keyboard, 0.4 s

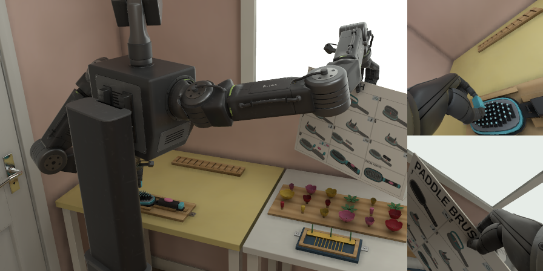R 457 431 1304, 0 100 0, 68 0 73, 0, tips 12 30 105, 16 42 105, 4 41 103, -11 38 102, -23 41 92. L -283 871 1546, -1 100 0, 0 0 -100, 11, tips 13 -23 104, 13 -56 105, 5 -38 53, -9 -35 47, -18 -35 43. Base. Camera 1758, -1 40 92, 100 4 0

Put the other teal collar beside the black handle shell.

L> d41 f10 s25 e15 x11
